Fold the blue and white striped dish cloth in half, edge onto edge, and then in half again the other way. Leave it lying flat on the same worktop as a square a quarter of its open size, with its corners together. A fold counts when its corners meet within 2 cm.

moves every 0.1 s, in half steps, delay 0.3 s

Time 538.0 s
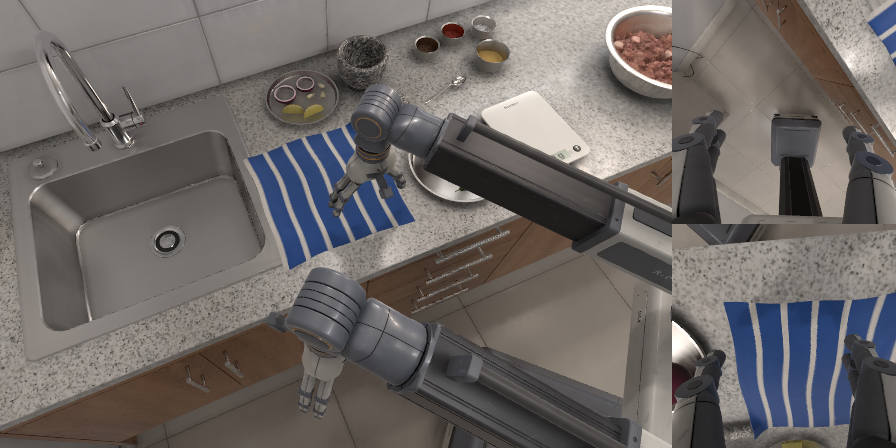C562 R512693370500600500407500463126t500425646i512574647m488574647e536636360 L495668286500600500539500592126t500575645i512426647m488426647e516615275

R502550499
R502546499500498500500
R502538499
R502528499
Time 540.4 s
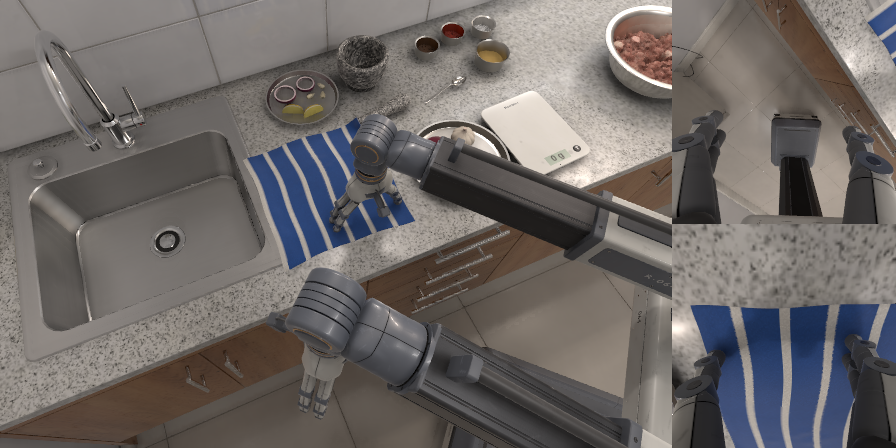C562 R512710370500600500407500462126t500425645i512574646m488574647e536650360 L495668286500600500539500592126t500575645i512426647m488426647e516616275

R554502443
R568504447
R573504451
R565502457i500498501
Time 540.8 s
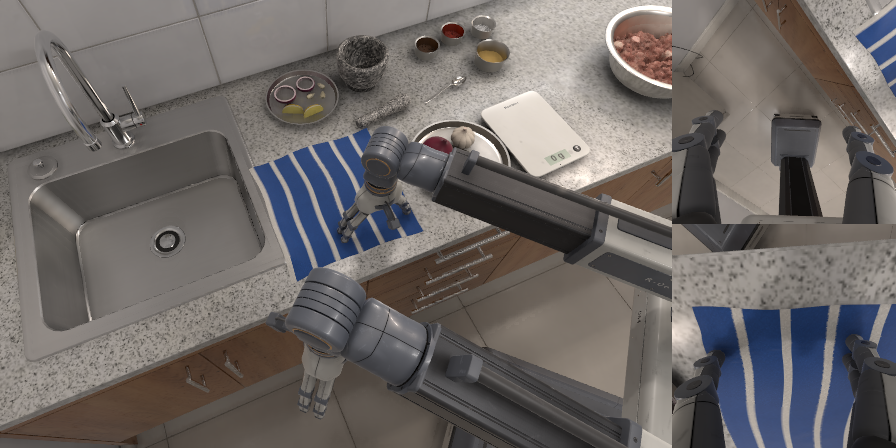C562 R518710362500600500407500462126t500425645i512575646m488574646e541650354 L495668286500600500539500592126t500575645i512426647m488426647e516616275

R553502464
R537504475
R524504485
Ri500497501
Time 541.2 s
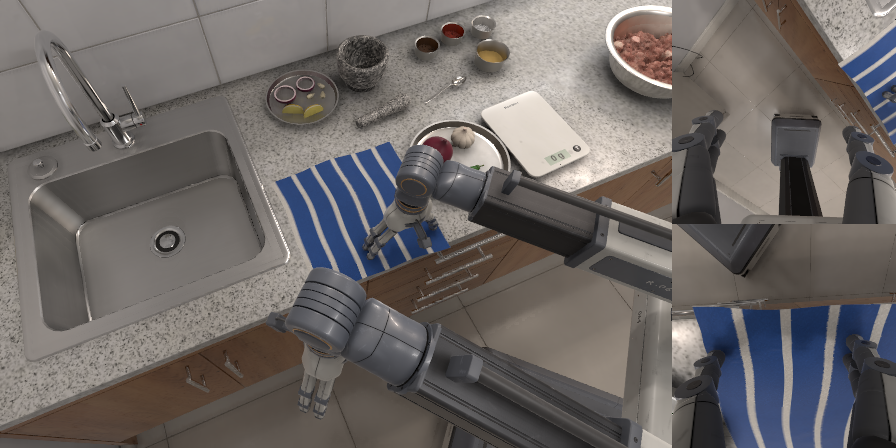C562 R531710353500600500407500462126t500425645i512575646m488575646e554650345 L495668286500600500539500592126t500575645i512426647m488426647e516615275

hold
R503504497
Rm500498501
Ri500497502
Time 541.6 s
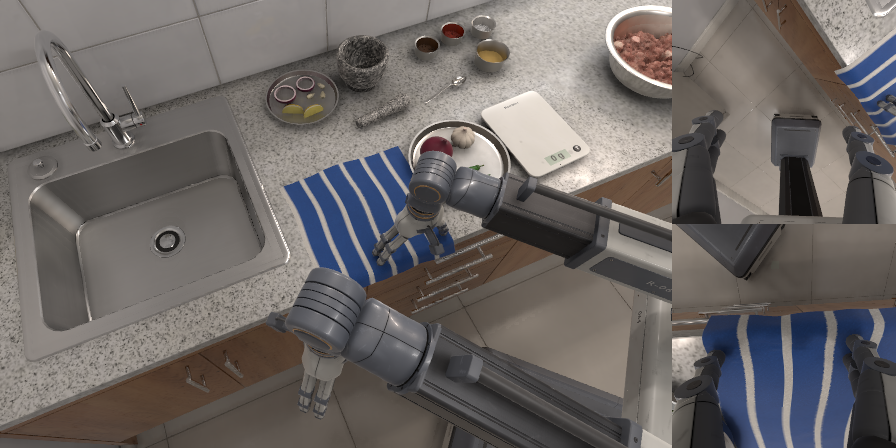C562 R535710351500600500407500462126t500425645i512575646m488575646e559651342 L495668286500600500539500592126t500575645i512426647m488426647e516615275

Rt500501501i500496502
hold
R503502497500500500500 L502496499
R503494497e502494499 L502486499e502488499
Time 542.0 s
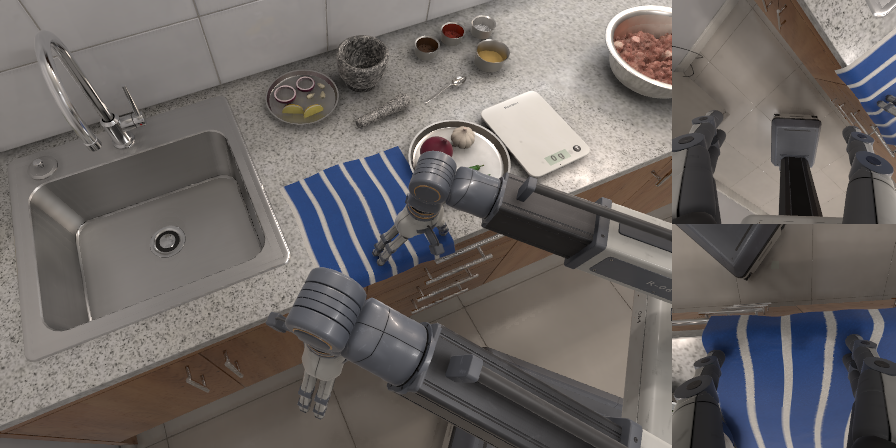C562 R535710350500600500407500462126t500425645i512575646m488574647e559651342 L495668286500600500539500592126t500575645i512426647m488426647e516615275

R503478500t500501500e501480502 L502470499e500472500
R503460500i500499500m500500499e500462503 L503456500e500458500
R502446499t500500499i500502499e500450500 L503446500e500450500
R502448499e500452500 L503448500e500452500
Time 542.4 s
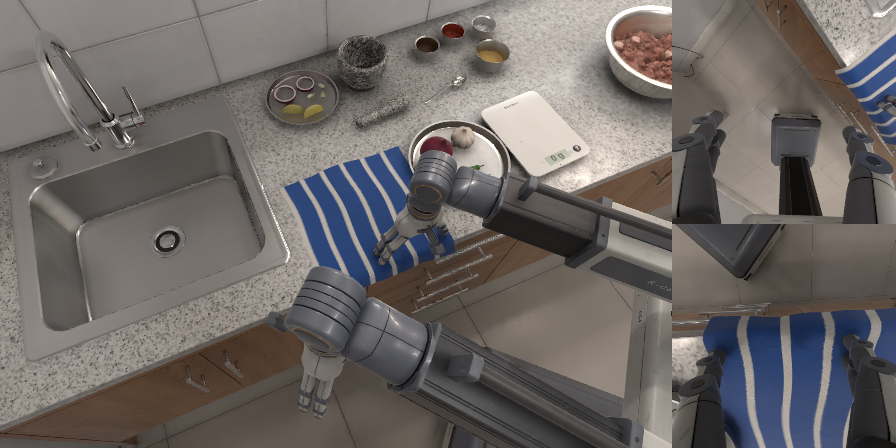C562 R535709350500600500407500462126t500425646i512572648m488573647e559650342 L495666286500600500539500592126t500575645i512426647m488426647e516615275

R502454499t500499500m500501500e500456500 L502454499e500458500
R503458500t500499500e500460500 L502458499e500462500
R502464499e500466500 L502464499e500466500
R502466499e500466500 L503466497e502468499
